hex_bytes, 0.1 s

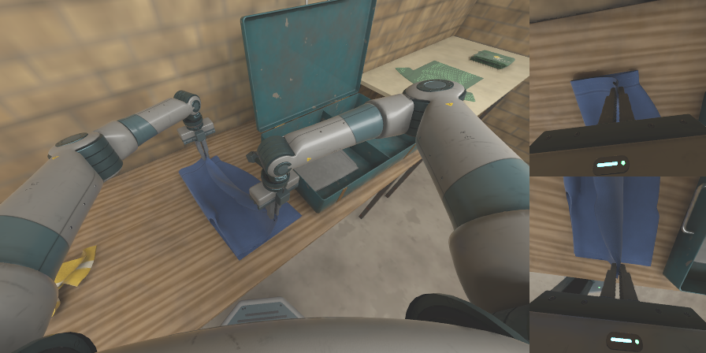R 27 575 299, 0 100 0, 82 0 57, 8. L -261 644 611, 0 100 0, 82 0 57, 6. Base. Head -5 52. Camera 712, 0 79 61, 100 0 0

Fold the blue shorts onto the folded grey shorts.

80787F884800800800F767FF82883D800800800F18800800800800800
